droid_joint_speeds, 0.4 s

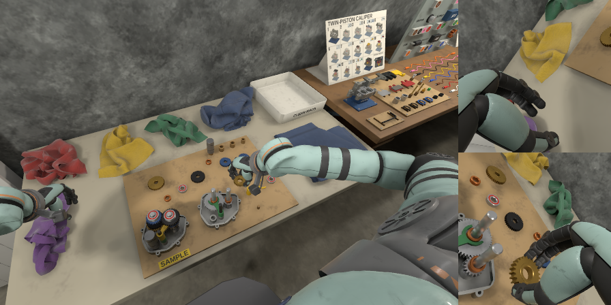R joints 14 65 -37 124 51 -67 62, 390 -263 132, 0 0 -100, 97 26 0, 28, tips 13 20 104, 21 60 105, 5 61 105. L joints 66 58 -82 104 57 -55 78, 508 177 160, 0 0 -100, -96 28 0, 30, tips 13 -18 105, 20 -60 106, 6 -60 105. Torso joints 358. Base. Camera 77 -40 687, 57 -33 -75, -49 -87 1

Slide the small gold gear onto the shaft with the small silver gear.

[0.20, -0.33, -0.06, -0.02, -0.03, -0.58, 0.50, 0.84, 0.000, 0.000, 0.000, 0.000, 0.000, 0.000, 0.000, 0.000, 0.000, 0.00, 0.00, 0.00, 0.01, 0.00, -0.01, 0.01, 0.63, 0.000, 0.000, 0.000, 0.000, 0.000, 0.000, 0.000, 0.000, 0.000, 0.000, 0.000, 0.000, 0.000]
